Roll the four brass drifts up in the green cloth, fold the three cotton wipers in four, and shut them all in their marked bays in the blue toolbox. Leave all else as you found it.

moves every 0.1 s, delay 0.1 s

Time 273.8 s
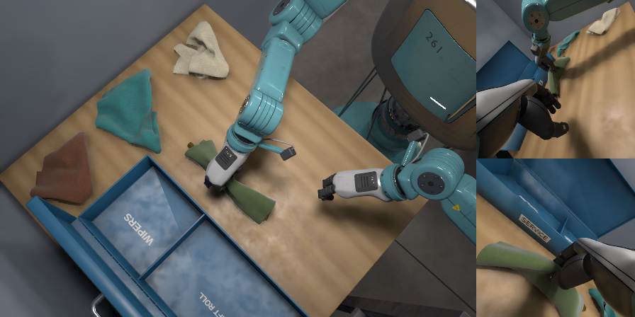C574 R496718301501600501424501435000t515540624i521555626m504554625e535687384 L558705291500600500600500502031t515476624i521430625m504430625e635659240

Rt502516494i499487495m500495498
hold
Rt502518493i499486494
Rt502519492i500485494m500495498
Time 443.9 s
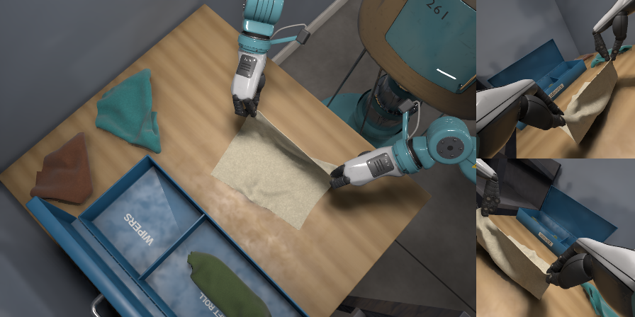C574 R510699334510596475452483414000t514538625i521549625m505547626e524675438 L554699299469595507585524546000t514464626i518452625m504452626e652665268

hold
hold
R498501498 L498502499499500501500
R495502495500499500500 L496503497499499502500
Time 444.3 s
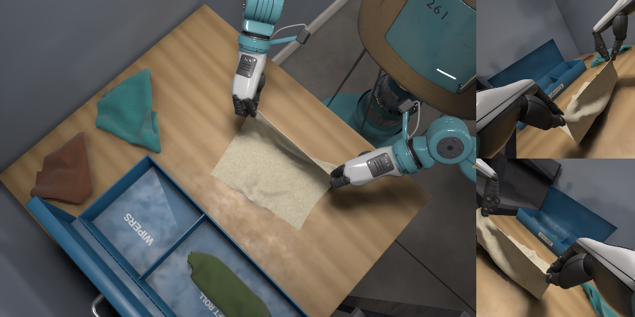C574 R510700334510596475452483414000t514538625i521549625m505547626e524675437 L554700298469595506585525546000t514464626i518452625m504452626e652666268

R492503492501498500500 L494505496499499503500
R490504491501497499500 L492507494499499504500
R489504490501497499500 L492508493499499504500
R489505490502497499500 L492508493498499504500
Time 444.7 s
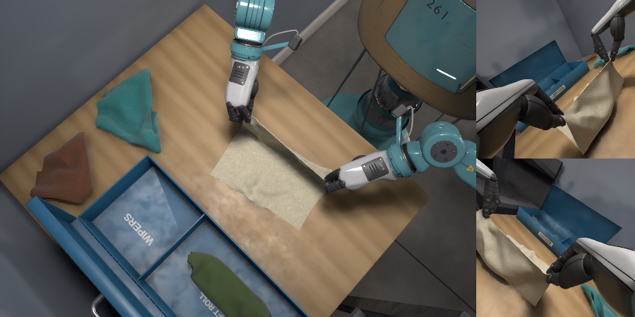C574 R506701331512597477455485412000t514538625i521549625m505547626e522675433 L551702296464593505583530547000t514464626i518452625m504452626e653668269

R490506489 L493508493498499504500
R490506489502498500500 L493508492499500504500
R490506490502499500500 L494508492499500504500
R491507490502499499500 L495509492499500503500
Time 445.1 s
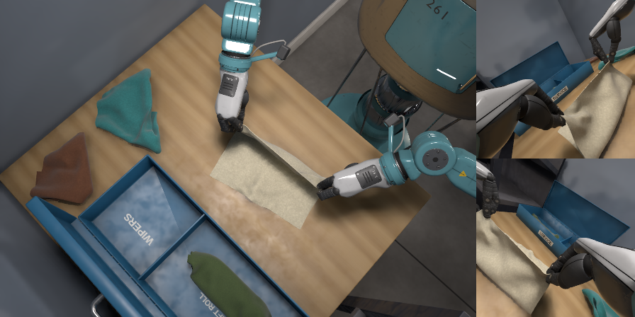C574 R502704326513597480458488410000t514538625i521549625m505547626e520674427 L547705293459591503581535547000t514464626i518452625m504452626e653670271

R492509490502499499500 L495509491499500503500
R492509490503499500500 L495508491499500503500
R493510490503500500500 L495509491499500503500
R494510489503500499500 L495509491498500503500
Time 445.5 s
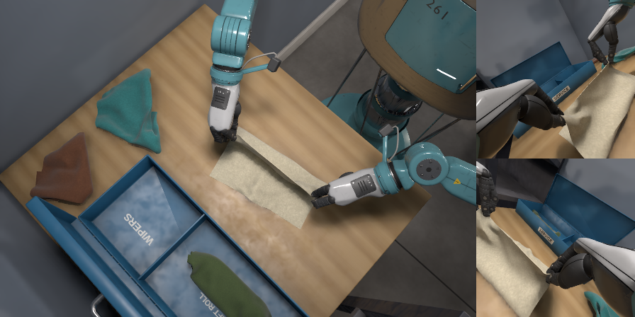C574 R499708322515598484459492409000t514538625i521549625m505547626e519675421 L545709289455589501580539546000t514464626i518452625m504452626e654671272

R494510490503499499500 L495509491498501503500
R494510490503499500500 L495509491499501503500
R494510490503500500500 L495509492500500503500
R494511490503500499500 L496510492500500503500e499502502
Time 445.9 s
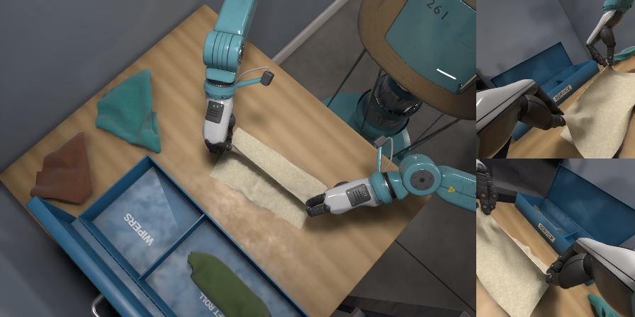C574 R496712318516598489459497409000t514538625i521549625m505547626e518675414 L543713285451587500578543545000t514464626i518452625m504452626e654673274

R493510490504500499500 L495510492499500502500
R494510490504500499500 L495509491499500502500
R494511490504500499500 L495509492499500503500
R494511490504501499500 L496510492
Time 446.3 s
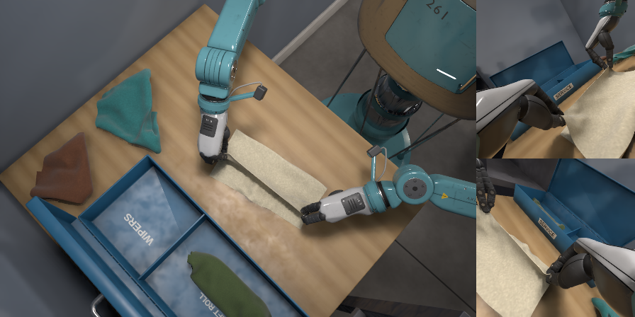C574 R494717314518598495459503409000t514538625i521549625m505547626e518674407 L540717282448586499577547544000t514464626i518452625m504452626e654674275

R494511490504500500500 L496510493499500502500
R494511491504500500500 L496510493499500503500
R495510492504500500500 L496510494499500503500
R496509493504500500500 L497508495499500502500
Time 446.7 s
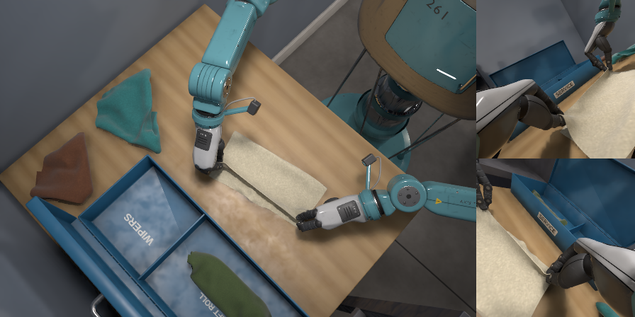C574 R491722310519598501459508409000t514538625i521549625m505547626e518673399 L538721279445584498575550543000t514464626i518452625m504452626e653677278

R497507495503500500500 L498506496499500501500
R498505496502500500500 L498505497499500501500
hold
L500501500
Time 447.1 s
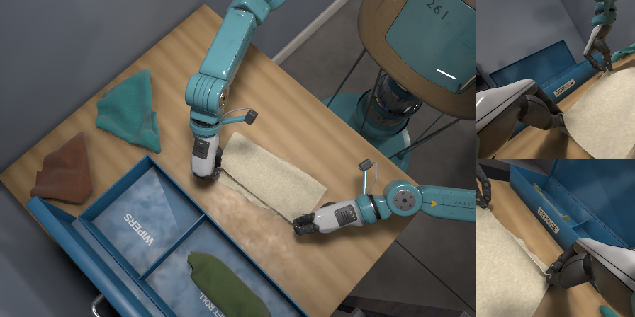C574 R490724308519598504459512409000t514538625i521549625m505547626e518672395 L538723278444583498574552543000t514464626i518452625m504452626e653679280

hold
hold
hold
hold
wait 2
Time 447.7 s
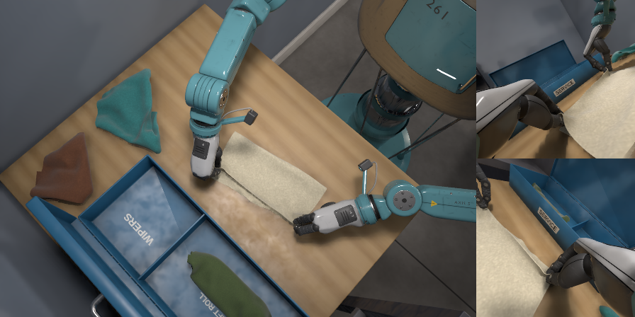C574 R490724308519598504459511409000t514538625i521549625m505547626e518672395 L538723278444583497574552543000t514464626i518452625m504452626e653679280

hold
hold
hold
hold
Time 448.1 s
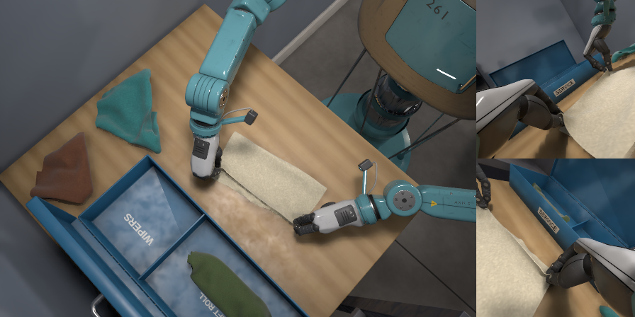C574 R490724308519598504459511409000t514538625i521549625m505547626e518672395 L538723278444583497574552543000t514464626i518452625m504452626e653679280

hold
hold
hold
hold
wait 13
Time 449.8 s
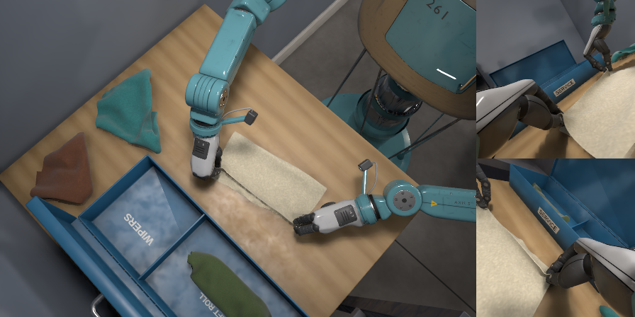C574 R490724308519598504459511409000t514538625i521549625m505547626e518672395 L538723278444583497574552543000t514464626i518452625m504452626e653679280

hold
hold
R499501499
R498501497 L500501500
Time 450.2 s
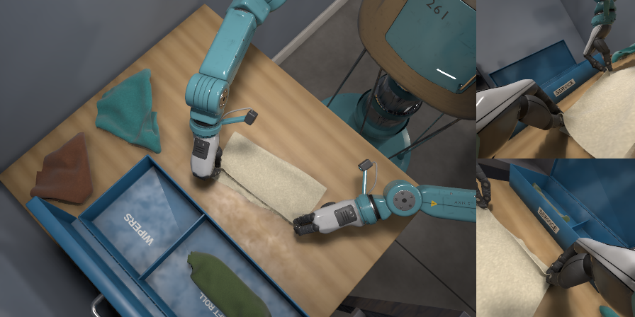C574 R490724308519598504459511409000t514538625i521549625m505547626e518672395 L538723278444583497574552543000t514464626i518452625m504452626e653679280

R498501497 L501501501
R498501497 L501501501t503477492i501512495
R498500497t502514495i500494498m499498498 Lt503483494i502507497m501502498
R498499498t501508498i500499499m499502499 Lt502489497i503501500m500499499
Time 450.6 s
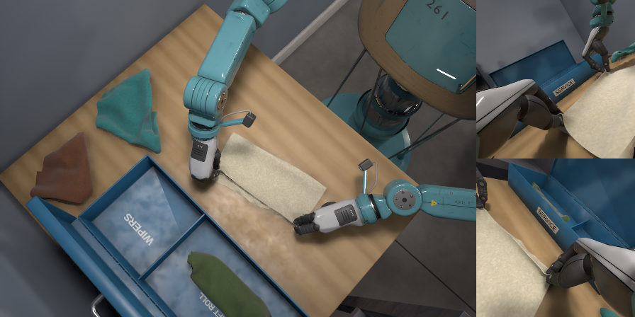C574 R489724307519598504459512409000t515538625i521549625m505548626e518671393 L538724278444583497574552543000t513464626i517452625m504452626e653679280

R498499498t501498499i500511501m499511500 L501500499t502500499i503492501m500491500
R497499498t500502500i500503500m500505500 L502500498t501494499i502495501m500496500
R496497498t500496499i500508499m500509499 L504500496t501501499i501487501m500492500
R496495500t500498500i500502500m500502500 L506499495t500500499i501495500m500498500
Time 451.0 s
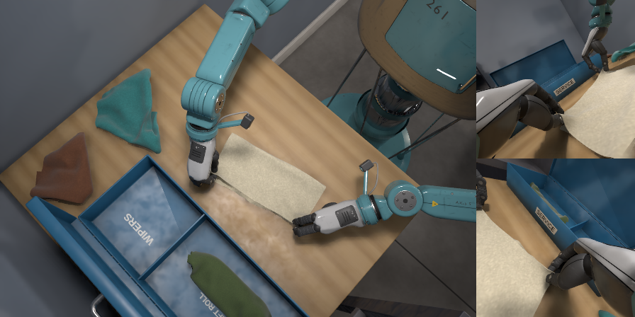C574 R488724306519598504459512409002t515539625i521555626m504555625e518670392 L539724277444583497574552543001t515461625i521445626m504445626e654679280

R496493501t500493500i500507500m500507500 L509498493t500507499i500493499m500494499
R495491503t500497500i500502500m500502500 L511497492t500502500i500501499m500499500
R496489504t500493500i500507500m500507500 L512495492t500507500i500496500m500494500
R497488505t500498500i500501500m500501500 L513494492t500503500i500498500m500497500
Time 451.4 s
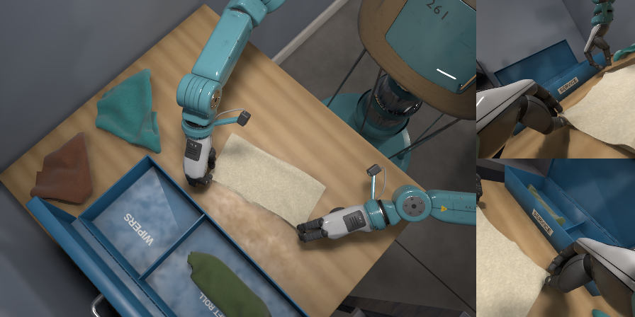C574 R486720307519598504459511409012t515533624i521560625m504561625e516669393 L543722274444583497574552543010t515465624i521440625m504441625e658677278

R499490506500501501500t500493500i500506500m500506500 L512492495500500498500t500508500i500492500m500492500
R501493507500502502500t500498500i500502500m500501500 L512489498501500495500t500502500i500498500m500498500
R504494510499503503500t500493500i500507500m500507500 L515485500501500492500t500507500i500494500m500494500
R505492512499504504500t500498500i500502500m500502500 L519482500501501490500t500502500i500498500m500498500e507468474
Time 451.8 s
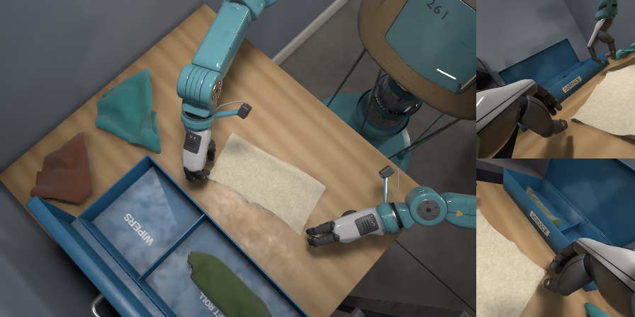C574 R487716310516599503457510410022t515528624i521566625m504565625e516670398 L549718272449586498577547543021t515471624i521435625m504435625e662671272

R506492514499505505500t500493500i500506500m500507500 L521480500502501489500t500507500i500494500m500494500
R506492514499505505500t500498500i500501500m500501500 L520479500502501488500t500502500i500498500m500498500
R505493512499504505500t500493500i500507500m500506500 L518482501501501489500t500505500i500495500m500495500
R504493510499504504500t501498500i500502500m500501500 L516484500501501491500t500502500i500498500m500498500
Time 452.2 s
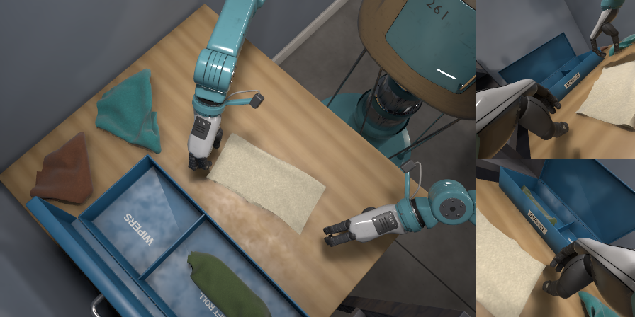C574 R489713316508600500450504414032t515523624i521570625m504570625e516672406 L558710273464593500584533543031t515476624i521430625m504430625e665658263

R503495508499503503500t501495500i500505500m500505500 L512488500501501493500t500503500i500497500m500497500
R502497506500502502500 L509492500500501495500
R501498503 L504496500500500497500
Rt500499500
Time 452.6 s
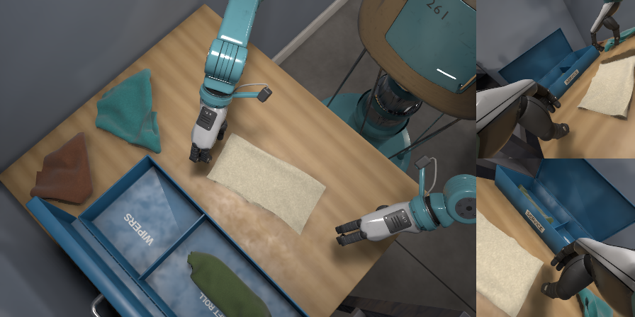C574 R489711318505600499447502415041t515519624i521575626m504575625e516673409 L562706273471596501587526542036t515479624i521428625m504427625e666653261

L500500500
hold
R501501500
R502503499
R504506498500499501500
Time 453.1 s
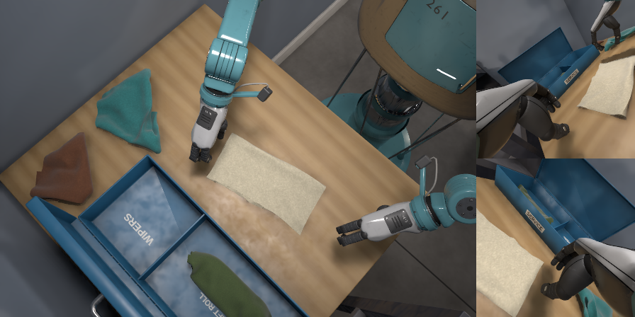C574 R490711318505600500447502415042t515519624i521575626m504575625e517673409 L562706273471596501587526543036t515479624i521427625m504427625e666653261

R506510497501498502500
R507513496501498503500
R507515496501498502500
R506515497501499502500
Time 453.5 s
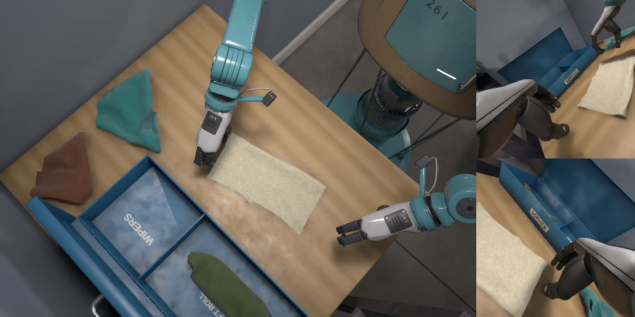C574 R492716317503600501449502414042t515519624i521575626m504575625e519675408 L562706273471596501587526543036t515479624i521427625m504427625e666653261

R504515498
R503516498
R502515499500499500500
R501513500
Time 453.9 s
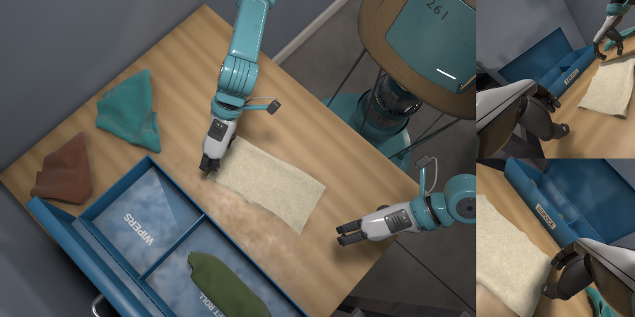C574 R494722316501600501450502414042t515519624i521575626m504575625e521677407 L562706273471596501587526543036t515479624i521427625m504427625e666653261

R501509499
R500507499
hold
hold
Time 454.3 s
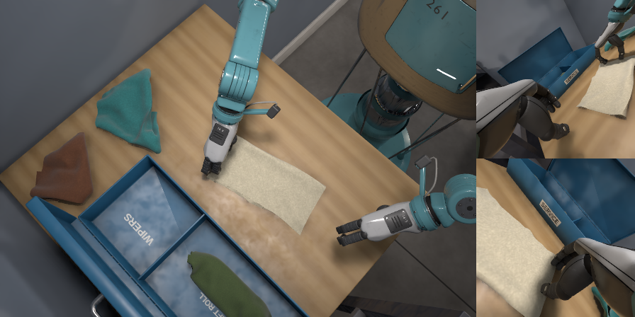C574 R494726316501600502450502413041t515519624i521575625m504575625e521678407 L562706273471596501587526543036t515479624i521427625m504427625e666653261

hold
R500501501
R500502500
R500503500
hold
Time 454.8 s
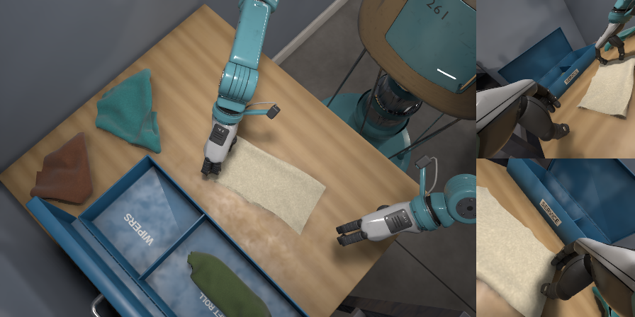C574 R494726316501600501450501413041t515519624i521574625m504575625e522678407 L562706273471596501587526543036t515479624i521427625m504427625e666653261

R500504501
hold
R500504501t500506500i500495500m500495500
hold
R500505501
Rt500505500i500495500m500495500
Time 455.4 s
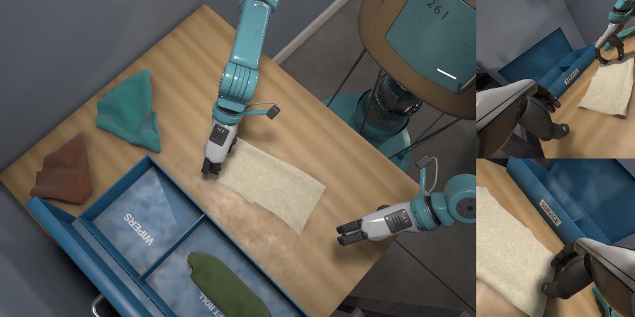C574 R494726316501600501450501413034t515523625i521571625m504571625e522678407 L562706273471596501587526543036t515479624i521427625m504427625e666653261

Ri500495500
Rt500505500i500495500m500496500
Rt500505500i500495500m500495500
Rt500505500i500495500
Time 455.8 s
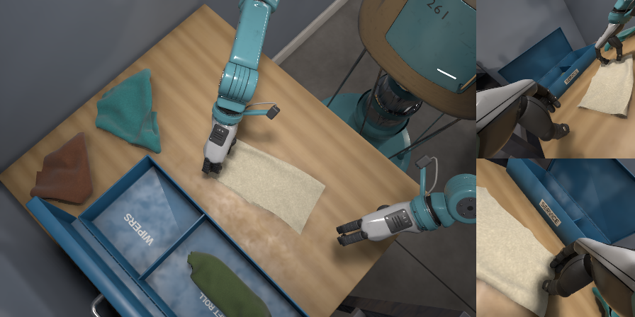C574 R494726316501600501450501413026t515526625i521567625m504566625e522678407 L562706273471596501587526543036t515479624i521427625m504427625e666653261

Rt500505500i500495500m500496500
Rt500505500i500495500m500495500
R501504501t500506500i500494500
Rt500506500i500494500m500495501
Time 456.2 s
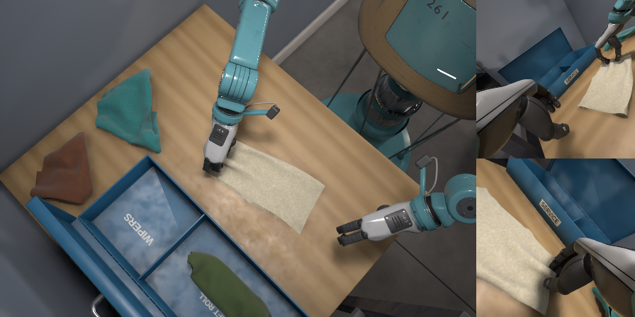C574 R494726316501600501450501413016t515531625i521562626m504561625e522678407 L562706273471596501587526543036t515479624i521427625m504427625e666653261

R501505501t500506499i500494499m500495500
Rt500507499i500494499m500495500
Rt500507499i500493499m500494499
Rt500502500m500495500
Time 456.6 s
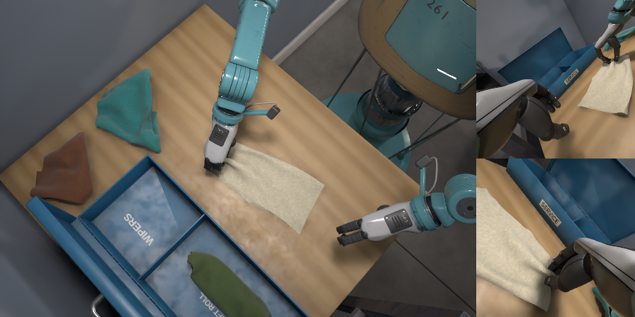C574 R494726316501600501450501413007t515534625i521557626m504556626e522678407 L562706273471596501587526543036t515479624i521427625m504427625e666653261

Rt500502499i500500499m500494499
R500505502m500494499
Rt500504499i500498499m500496499
Rt500508498i499494499m500499499
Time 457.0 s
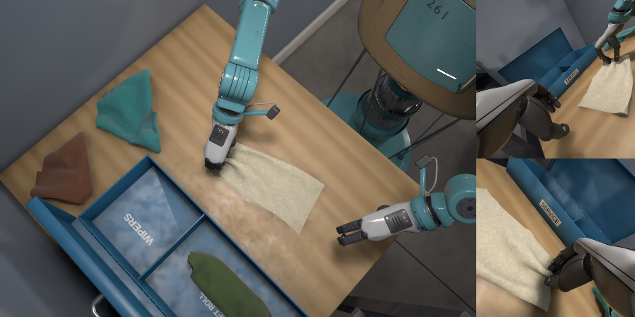C574 R494726316501600501450501413005t515534625i522558625m504550626e522678407 L562706273471596501587526543036t515479624i521427625m504427625e666653261

R500504501t501512497i499491498m500499498
Rt501513496m500498498
hold
R500505501
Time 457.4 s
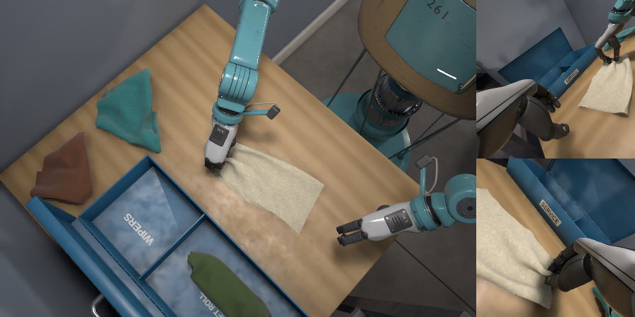C574 R494726316501600501450501413000t516537624i521553625m504551625e522678407 L562706273471596501587526543036t515479624i521427625m504427625e666653261

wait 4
R500501500
R500502501501501500500t501515495i499492497m501496498
R500500500t501516495i499491497m501495498
R501497500499500498500
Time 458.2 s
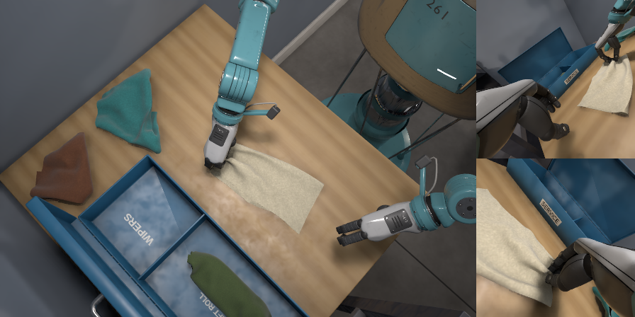C574 R494726316501600502450502414000t516537624i521553625m504551625e522678407 L562706273471596501587526543036t515479624i521427625m504427625e666653261

R501494500498500497500t501517494
R501491500498500496500i500491496
R502489498497500495500
R503487498497500494500
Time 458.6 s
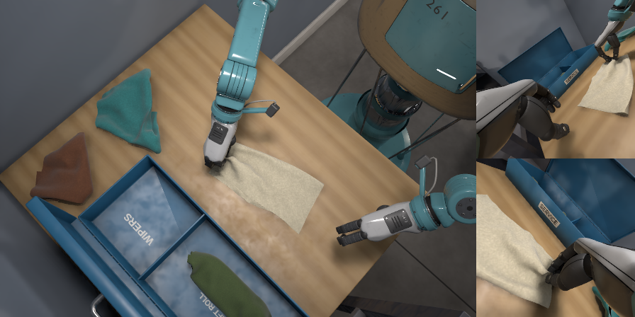C574 R495724316506600499450502414000t516537625i521552625m504552626e521677408 L562706273471596501587526543036t515479624i521427625m504427625e666653261

R503487498496500493500
R504486497496500493500
R505486497496500493500
R504487497496500494500
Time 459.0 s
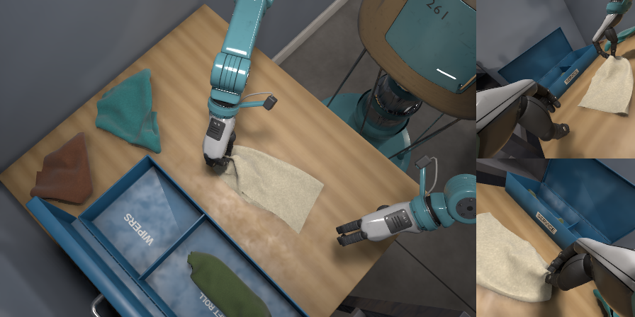C574 R497718314516599494450502413000t516537625i522552625m504552626e520676408 L562706273471596501587526543036t515479624i521427625m504427625e666653261

R503493498498500496500
hold
hold
hold
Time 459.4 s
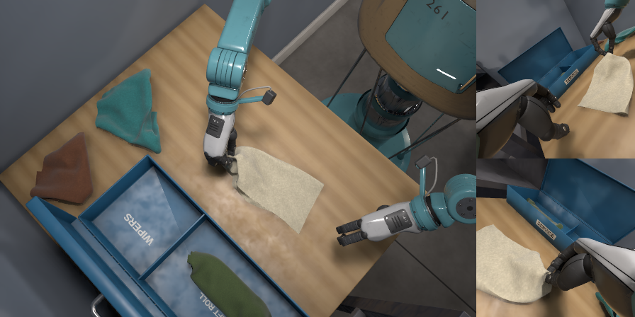C574 R498715313520597491450502413000t516537625i522552625m504552626e519676408 L562706273471596501587526543036t515479624i521427625m504427625e666653261

hold
R501497499499500499500
R503493498497501497500
R506490497496501495500
R508488496495501494500
R509486495494501493500
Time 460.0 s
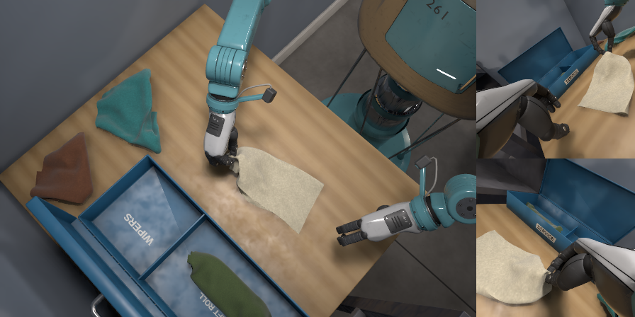C574 R500712312525596487449501414000t516537625i522552625m504552626e520676409 L562706273471596501587526543036t515479624i521427625m504427625e666653261

R509486495494501493500
R510488494495500492500
R511488493495500491500
R511489493495500491500
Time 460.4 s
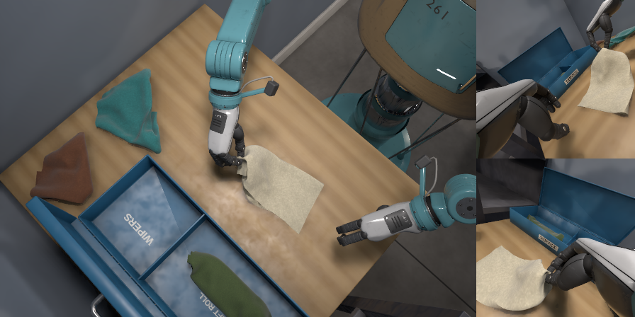C574 R504706310535591479448500414000t516537625i522552625m504552626e520677409 L562706273471596501587526543036t515479624i521427625m504427625e666653261

R511489494494500491500
R511490493494500491500
R512492493494500490500
R513495492494500490500
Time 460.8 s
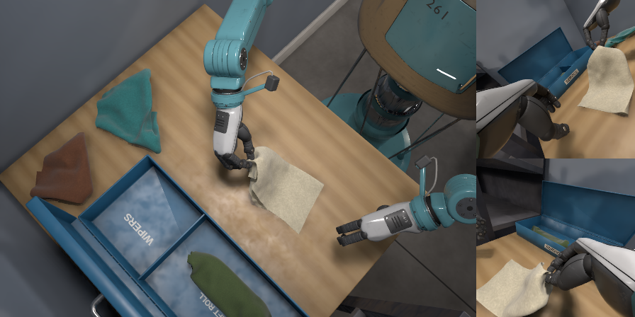C574 R510701306547583471448500414000t516537624i522552625m504552626e522678408 L562706273471596501587526543036t515479624i521427625m504427625e666653261

R513497492494500490500
R514500491494500489500
R515503491493500489500
R514505491493500489500
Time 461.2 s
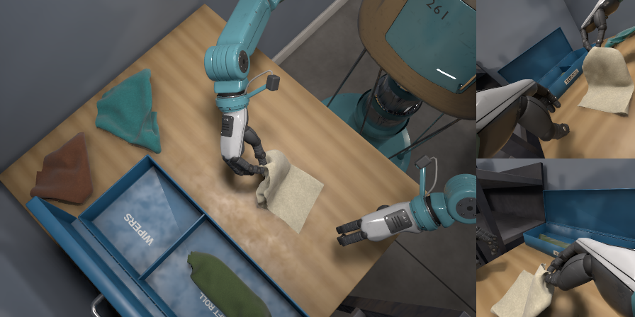C574 R516700302559572464448500414000t516537624i522552625m504552626e526681407 L562706273471596501587526543036t515479624i521427625m504427625e666653261

R514506492494500490500
R514507492494500490500
R514507492494500491500
R513510492495500491500
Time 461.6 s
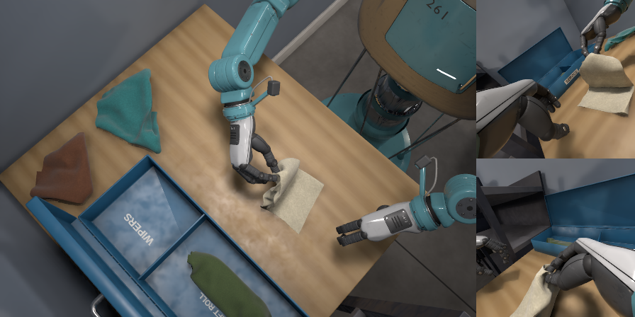C574 R522702299569559458448500414000t516537624i522552625m504552626e531685405 L562706273471596501587526543036t515479624i521427625m504427625e666653261

R512512492496500492500
R512513493496500493500
R511514494496500494500
R510515494496500495500
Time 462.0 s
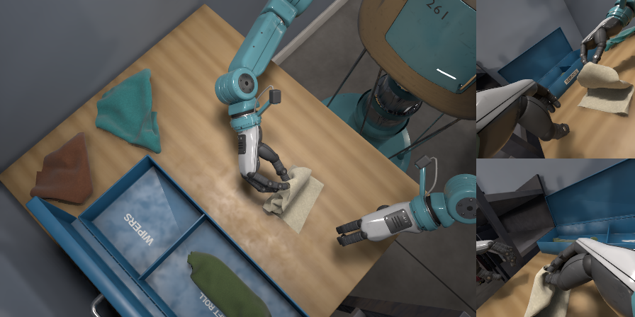C574 R528707295575548455449500414000t516537624i522552625m504552626e536687402 L562706273471596501587526543036t515479624i521427625m504427625e666653261

R510515493497500495500
R510514493497501495500
R511514494497501495500e507502494
R510513495497500495500e504500495
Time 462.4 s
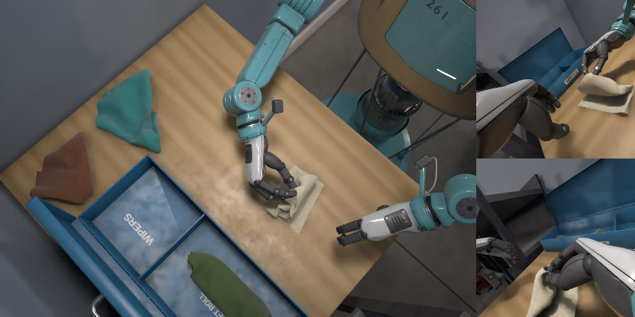C574 R532712292579539452448500415000t516537624i522552625m504552626e541689399 L562706273471596501587526543036t515479624i521427625m504427625e666653261

R507511496497500496500e502500494
R506509496498500497500
R504506497499500498500
R502503499
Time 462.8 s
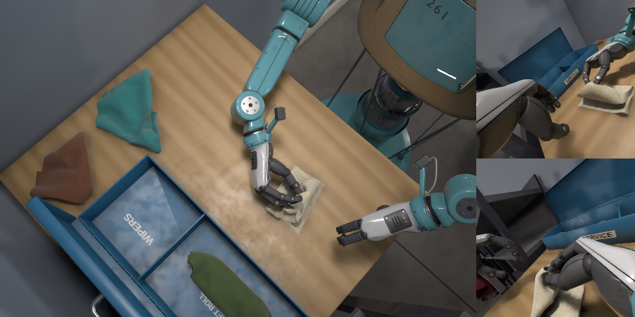C574 R535717290581533451448499414000t516537624i522552625m504552626e542689397 L562706273471596501587526543036t515479624i521427625m504427625e666653261

hold
R500500500
hold
hold
R498497501501500502500 L502499499
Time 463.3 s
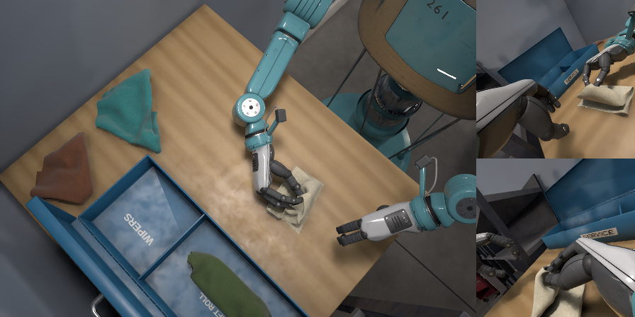C574 R536717290581533451448500414000t516537624i522552625m504552626e542689397 L562706273471596501587526543036t515479624i521427625m504427625e666653261

R496493502503500504500 L504498498
R494489504504500507500 L506497497501501499500
R492486505505500509500 L508496497
R491485506506500511500 L509495497
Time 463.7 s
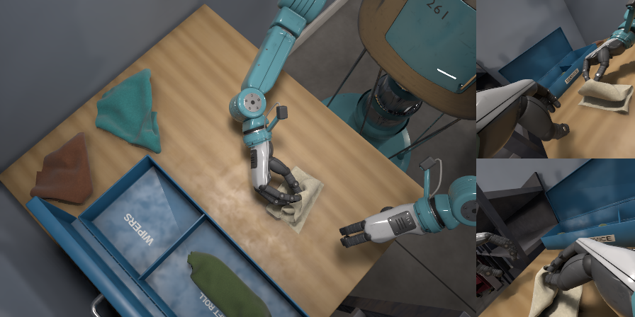C574 R533713292577543453448500414000t516537624i522552625m504552626e538688400 L565705272472596502587525542036t515479624i521427625m504427625e669651260

R491485505507500511500 L509496497500500499500
R490486505508500512500 L508496496
R489486506508499512500 L508496496501501499500
R490487507508499513500 L509496496501501499500
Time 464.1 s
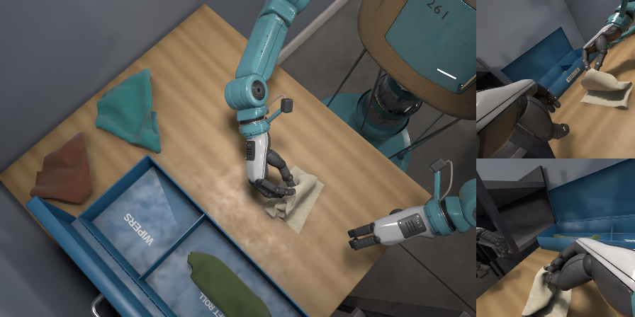C574 R529708294568561459448500414000t516537624i522552625m504552626e531684404 L568703270473596502588524542036t515479624i521427625m504427625e672648260

R490488507508499513500 L509496496
R490488506507500513500 L509496496500500499500
R489489506508500513500 L508496496
R490490506508500513500 L509496496501501498500
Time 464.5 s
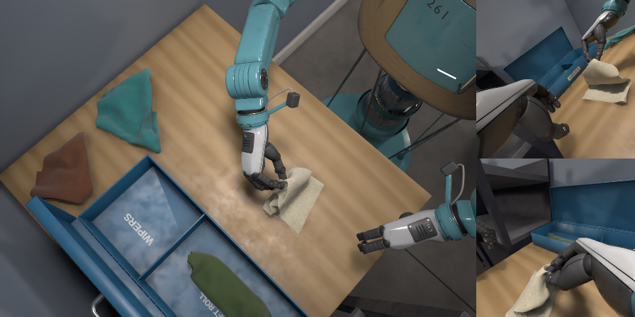C574 R524704298555577467449500414000t516537624i522552625m504552626e525680404 L572701268474597503588523541036t515479624i521427625m504427625e676645260

R491491506508500513500 L509496496
R492492505508500513500 L509496496
R493493504508500514500 L509496496500500499500
R494495503508499514500 L509496496
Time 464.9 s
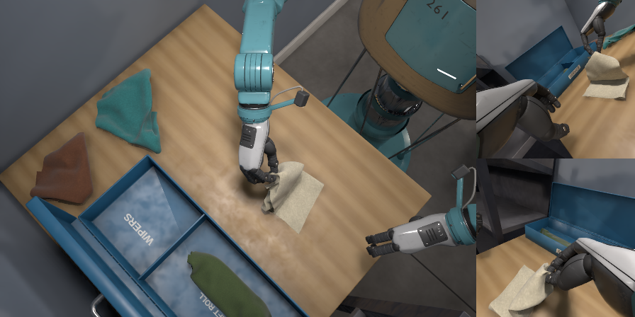C574 R519701300538590477448500414000t516537624i522552625m504552626e521677402 L576700267476597504589521541036t515479624i521427625m504427625e680642260

R496496503508499513500 L508496496501501499500
R496496502508500513500 L508496497
R497497502508500513500 L509496496500500499500
R498498501508500513500 L509496496500500499500
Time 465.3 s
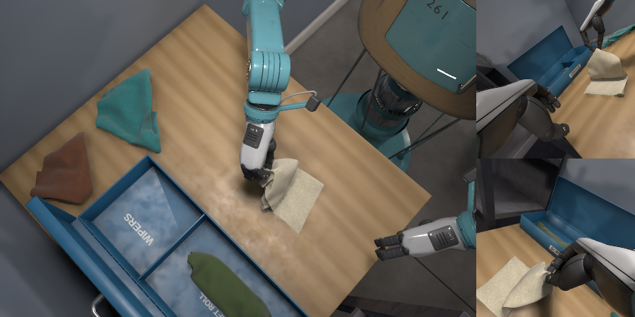C574 R517699302520597488449500414000t516537624i522552625m504552626e519674399 L580698265477597505589519540036t515479624i521427625m504427625e683640260

R498498501508500513500 L509496496
R499498501507500512500 L508496497501501499500
R499499500506500511500 L507497497
R500500500505500508500 L505498498
